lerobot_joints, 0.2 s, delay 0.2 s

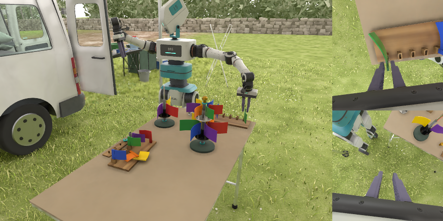R joints 119 43 -90 74 -62 110 -69, 479 -246 1217, -6 19 -98, 95 32 0, 31. L joints 85 71 -108 38 -79 84 -33, 346 706 880, -20 -1 -98, 0 -100 1, 20. Torso joints 401. Base. Camera 2004 965 1527, -81 -44 -38, -48 88 -1
{"right_j1.pos": 119.2, "right_j2.pos": 42.5, "right_j3.pos": -90.5, "right_j4.pos": 74.4, "right_j5.pos": -61.9, "right_j6.pos": 110.1, "right_j7.pos": -68.7, "right_grip.pos": 25, "left_j1.pos": 84.7, "left_j2.pos": 70.7, "left_j3.pos": -108.3, "left_j4.pos": 38.1, "left_j5.pos": -78.5, "left_j6.pos": 84.5, "left_j7.pos": -33.4, "left_grip.pos": 16, "t1.pos": 400.8, "forward.pos": 0.0, "left.pos": 0.0, "turn_left.pos": 0.0}

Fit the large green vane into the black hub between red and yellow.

{"right_j1.pos": 119.2, "right_j2.pos": 42.5, "right_j3.pos": -90.5, "right_j4.pos": 74.4, "right_j5.pos": -61.9, "right_j6.pos": 110.1, "right_j7.pos": -68.7, "right_grip.pos": 25, "left_j1.pos": 84.7, "left_j2.pos": 70.7, "left_j3.pos": -108.3, "left_j4.pos": 38.2, "left_j5.pos": -78.6, "left_j6.pos": 84.5, "left_j7.pos": -33.3, "left_grip.pos": 0, "t1.pos": 400.8, "forward.pos": 0.0, "left.pos": 0.0, "turn_left.pos": 0.0}
